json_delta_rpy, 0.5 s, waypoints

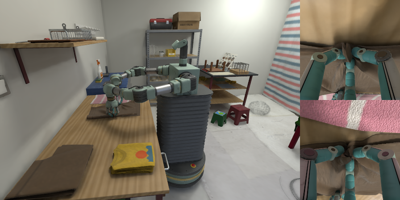R 592 -116 795, -4 12 -99, -91 40 9, 17, tips 0 -21 141, 12 8 139, -13 7 139. L 614 95 796, 1 -15 -99, 84 53 -7, 8, tips 0 12 144, 6 -9 143, -11 -6 143. Base. Camera 436 1184 1379, -11 -91 -39, -99 12 -1

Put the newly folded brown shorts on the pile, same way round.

{"right": {"position": {"x": -5.0, "y": -3.3, "z": -2.7}, "rotation": {"roll": -0.1, "pitch": 0.1, "yaw": 0.0}, "grip": 0.41, "thumb": {"thumb_x": 0.0, "thumb_y": -15.9, "thumb_z": 5.5}, "index": {"index_x": 20.3, "index_y": 11.1, "index_z": 8.2}, "middle": {"middle_x": -18.6, "middle_y": 11.8, "middle_z": 7.7}}, "left": {"position": {"x": -0.8, "y": 2.5, "z": -6.4}, "rotation": {"roll": 0.3, "pitch": 0.3, "yaw": 0.2}, "grip": 0.06, "thumb": {"thumb_x": 0.0, "thumb_y": -17.8, "thumb_z": -10.8}, "index": {"index_x": -19.4, "index_y": 17.3, "index_z": -17.1}, "middle": {"middle_x": 23.8, "middle_y": 13.0, "middle_z": -17.8}}, "base": {"forward": 0.0, "left": -0.1, "turn_left": 0.0}}
